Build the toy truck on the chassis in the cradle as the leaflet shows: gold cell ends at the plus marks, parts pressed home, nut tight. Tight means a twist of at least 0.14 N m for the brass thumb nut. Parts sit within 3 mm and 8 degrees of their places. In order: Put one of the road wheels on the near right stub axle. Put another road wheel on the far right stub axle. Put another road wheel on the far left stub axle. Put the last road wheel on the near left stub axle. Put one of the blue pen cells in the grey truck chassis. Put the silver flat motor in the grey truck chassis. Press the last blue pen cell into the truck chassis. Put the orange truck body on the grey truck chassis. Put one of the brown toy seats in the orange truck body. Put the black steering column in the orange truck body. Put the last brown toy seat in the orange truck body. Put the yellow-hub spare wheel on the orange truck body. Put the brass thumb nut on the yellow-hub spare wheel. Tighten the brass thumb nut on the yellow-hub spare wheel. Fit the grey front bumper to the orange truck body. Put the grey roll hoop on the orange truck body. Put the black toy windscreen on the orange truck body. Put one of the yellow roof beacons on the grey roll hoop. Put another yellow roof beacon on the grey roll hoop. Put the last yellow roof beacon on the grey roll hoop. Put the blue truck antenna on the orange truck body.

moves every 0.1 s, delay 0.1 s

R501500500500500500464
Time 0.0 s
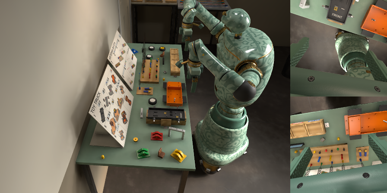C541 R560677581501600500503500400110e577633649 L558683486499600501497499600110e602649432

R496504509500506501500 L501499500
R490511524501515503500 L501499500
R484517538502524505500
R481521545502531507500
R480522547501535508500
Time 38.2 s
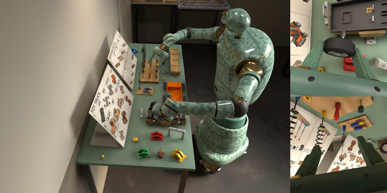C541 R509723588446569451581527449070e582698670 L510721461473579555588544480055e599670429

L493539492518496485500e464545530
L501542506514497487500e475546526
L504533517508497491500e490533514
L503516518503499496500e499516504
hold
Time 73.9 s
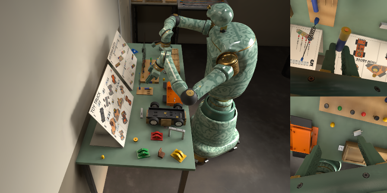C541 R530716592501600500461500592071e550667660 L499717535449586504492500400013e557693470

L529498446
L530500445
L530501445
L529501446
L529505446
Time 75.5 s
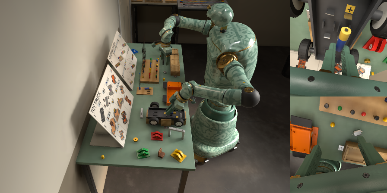C541 R530716592501600500461500592071e550667660 L528731481449586503494500400013e615666440

L500505500
L500506500501500501500
L500506500
L501506500
L501507500
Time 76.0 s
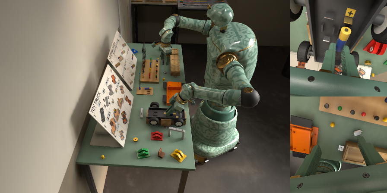C541 R530716592501600500461500592071e550667660 L528734480448586504494501400013e615666440

L501507500
L500507500
L500506500
L500504500
L501501500
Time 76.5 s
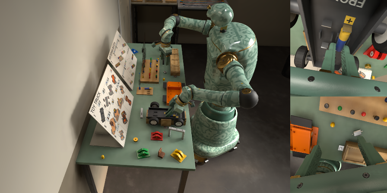C541 R530716592501600500461500592071e550667660 L528738480448585504494501400013e613667440

L501499500
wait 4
L500499501
hold
L500499501
hold
hold
L500499501500500500510
L500499501500500500506
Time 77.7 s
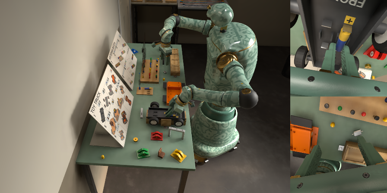C541 R530716592501600500461500592071e550667660 L528738481448586504494501400013e613667440

hold
L501500500
hold
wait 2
R500495517500497500500 L500486500
R500489535500494500500 L500473503499500499500
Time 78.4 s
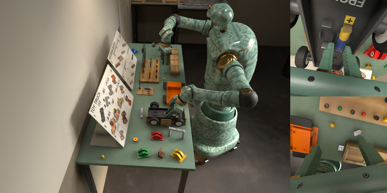C541 R530716592501600500461500592071e550667660 L528738481448586504494501400019e613668440

R500484551500491501500 L502472523498503498500
R500483558500489500500 L502481543496507496500
R499482562501488500500 L502492555494510495500
R499482563501487500500 L502500560494511494500
R500482561501488500500 L503503562494512493500e433550522
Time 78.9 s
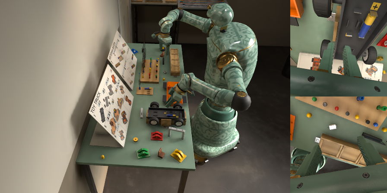C541 R530709618500600500447500585071e561661681 L529728495453588503485496401019e604675441

R500484556501489500500 L503505562494512493500e430541533
R499486546501492500500 L503505562493513493500
R500489535501494500500 L503506562494514493500
R500494519 L503506561494515493500
R501498507 L504506560495515493500
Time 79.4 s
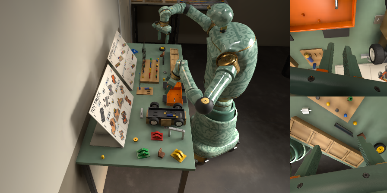C541 R529701644500600500432500574071e576657697 L530730528466594503462489408019e569695458

L504506560495515492500
L504505561496515492500
L504505562497515492500
L504505561497515493500e477505561
L504505561498515493500e484507561
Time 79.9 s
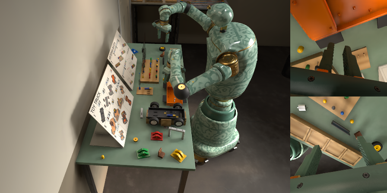C541 R529701646500600501432499573071e577657698 L531734560480598501437488423019e546696489

L504505561499514493500e490507561
L504506561499513493500e496508561
L504507560499513493500
L504508557500512494500
L503510551501510495500
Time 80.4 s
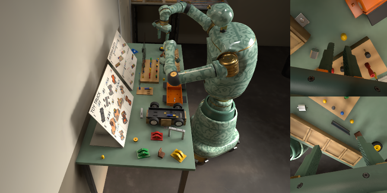C541 R529701646500600501432499573071e577656698 L533737592494600499419495442019e541698522

L502515537501507497500
L501518522501504498500
L500512509
L500505502
hold
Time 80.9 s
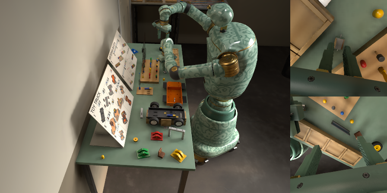C541 R529701646500600501432499573071e577656698 L534744609500600499412500452019e546703539

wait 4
L500500499
hold
hold
hold
L500499500500500500519
hold
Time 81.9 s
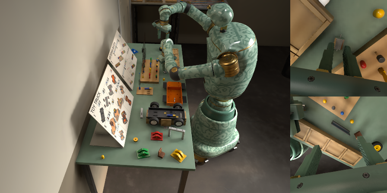C541 R529701646500600501432499573071e577656698 L534744609500600500413500451019e546704539

hold
L501500500
L501506499
L502517499500501500500
L501520499e508518499
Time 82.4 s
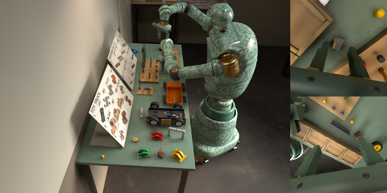C541 R529701646500600501432499573071e577656698 L534746609500600500412500452038e547706539

hold
L501502500
hold
hold
hold
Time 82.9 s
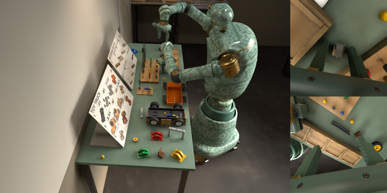C541 R529701646500600501432499573071e577656698 L534750609500600500412500452038e548709539

L500499500501500500462
hold
hold
hold
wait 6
L501482500500496500500
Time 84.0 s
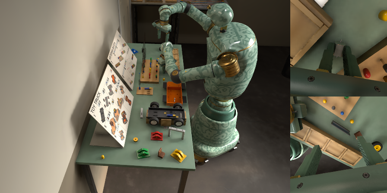C541 R529701646500600501432499573071e577657698 L534750609500600501412500452019e548709538

L501464499500490500500
L499450496500483500500
L498444490499478500500
L496445477499474500500
L494452464500472499500
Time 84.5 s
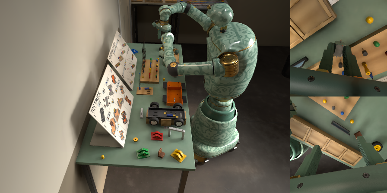C541 R529701646500600501432499573071e577657698 L533728606499600501428500431019e542693536

L492466451500470499500
L490479443500469499500
L489490439500468499500e501485441
L489497438499466499500e506490441
L489500437499466499500e511491442
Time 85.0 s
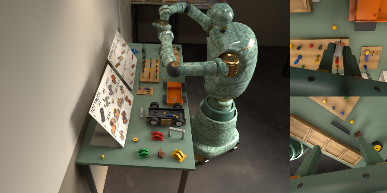C541 R529701646500600501432499573071e577656698 L529716579499600502476501403019e538676511

L489500437499466499500e516492441
L489499437500465499500
L489500437500465499500
L489500436499465499500
L489500436499465499500
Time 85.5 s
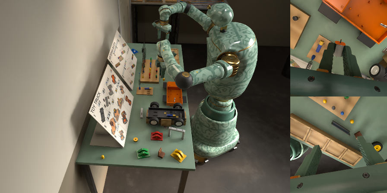C541 R529701646500600501432499573071e577657698 L523716546499600502537502407019e547673481

L488500437499466500500
L488500437499467500500
L489500437499467500500
L489501437500468500500
L489504437500470500500
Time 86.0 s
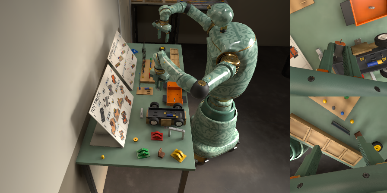C541 R529701646500600501432499573071e577656698 L517716514499600501584502445019e563671461

L490509439499472500500
L491519447499475500500
L493528458499478500500
L495532475499484500500
L498530488500490500500
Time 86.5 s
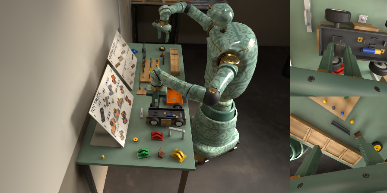C541 R529701645500600501432499573071e577656698 L512725487499600501599501488019e575674451

L500518497
L501506500500499501500
L501500501
hold
L500500500
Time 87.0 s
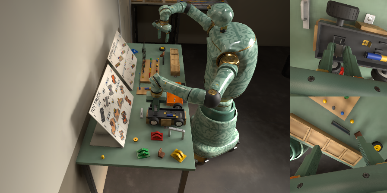C541 R529701646500600501432499573071e577656698 L511732485499600501600501494019e576677451

L500504499
L501508499500499499500
L501510500
L500510501500500500500
L500508500
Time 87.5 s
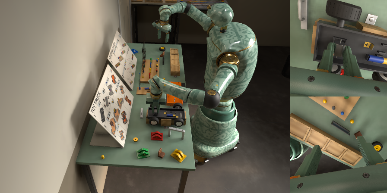C541 R529701645500600501432499573071e577656698 L511735485500600501600500495019e576678451

L501506500
L501505500
L501504500
hold
L500500500
hold
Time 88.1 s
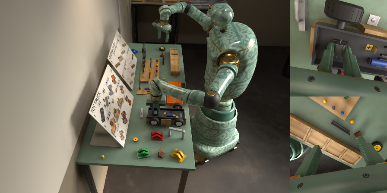C541 R530701646500600501432499573071e577656698 L511738485499600501600501495019e576679451

hold
L501500500500500500516
hold
hold
hold
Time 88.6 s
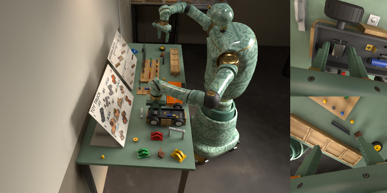C541 R529701646500600501432499573071e577656698 L511738485499600501600501495035e576679451

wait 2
L500486500
L500471502500501501500
L498458511500509503500
L494454523499517506500
L490462539498523508500
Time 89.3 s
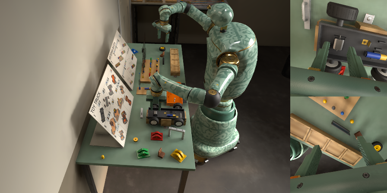C541 R530701645500600501432499573071e577656698 L511728487497600501599503490035e576676451

L488476552497526509500
L486488560496528510500
L485494562495530511500
L486498562493531511500
L486499562492531511500e468502534
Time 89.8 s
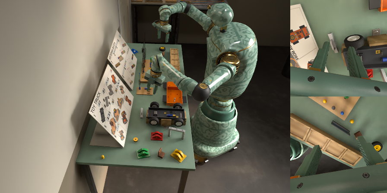C541 R529701646500600501432499573071e577656698 L504716513481598499582516445035e563674460

L486502562491530511500
L486506561490529511500
L487517558489528511500
L488529551489527510500
L491541537490523509500
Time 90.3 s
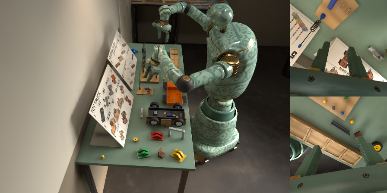C541 R529701646500600501432499573071e577657698 L497719545462592497538513408035e547678481

L494547523491520508500
L497543511493514506500
L499534504496509504500
L500519500498504502500
L501507499
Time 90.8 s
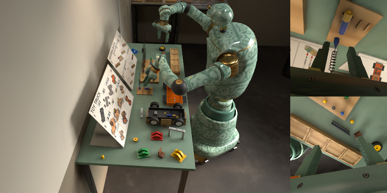C541 R529701646500600501432499573071e577657698 L493740557450587498506501400035e545693490

hold
hold
L500514499500500501497
L500525499
L501520499
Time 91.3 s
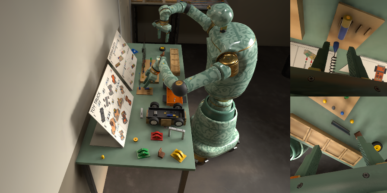C541 R530701646500600501432499573071e577657698 L493743556450586497506500400032e545695490

L501506500
hold
hold
hold
hold
L500499500500500500468
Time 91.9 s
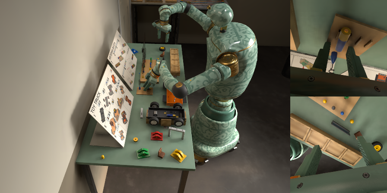C541 R529701646500600501432499573071e577657698 L493748556449586497506500400032e546697490

hold
hold
hold
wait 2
L501491500
L502482498502498499500
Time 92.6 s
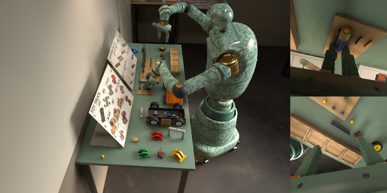C541 R529701646500600501432499573071e577657698 L493748556449586497506500400013e546697490

L508478488507488496500
L515479478512477492500
L518483472513471489500
L519488471513469488500
L520493471512468489500
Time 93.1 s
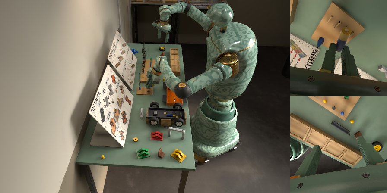C541 R529701645500600501432499573071e577657698 L499738547460592498538514409013e548691483

L520494472510468489500
L519495473509467489500
L518495474508467489500
L518496474506467489500
L518496474505467488500
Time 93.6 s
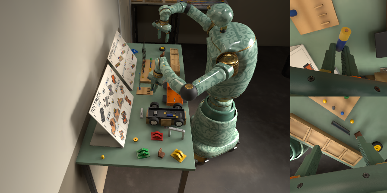C541 R529701646500600501432499573071e577657698 L509735534480598498584516449013e554685472

L518496475504466489500
L517495476503466489500
L518495476501466489500
L518495475499466489500
L518495475498466489500
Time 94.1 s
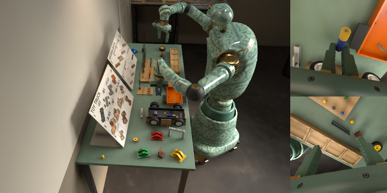C541 R529701646500600501432499573071e577657698 L518733521501600498600499507013e559679464

L517495475497467489500
L518495475495467489500
L518495474494467489500
L518495474493467489500
L519495474491467489500
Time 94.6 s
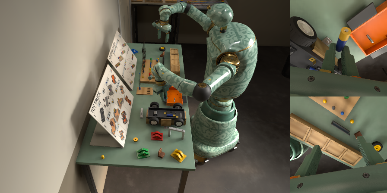C541 R529701646500600501432499573071e577657698 L527731508521598498577485562013e566674458

L520495472490467489500
L520495471489468489500
L521495469487469489500
L521498469486471489500
L518505475488476491500
